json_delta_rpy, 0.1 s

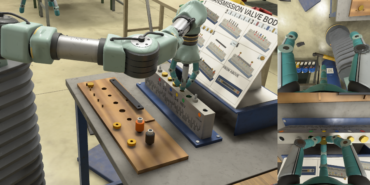R 506 -517 128, 0 1 -100, 85 53 0, 16, tips 0 -17 146, 14 7 146, -13 7 146. L 440 109 280, 0 0 -100, 0 -100 0, 142, tips 0 82 147, 71 -41 147, -71 -41 147. Base. Camera -411 -1007 644, 71 52 -48, 61 -79 4

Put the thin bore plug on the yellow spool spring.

{"right": {"grip": 0.01}}
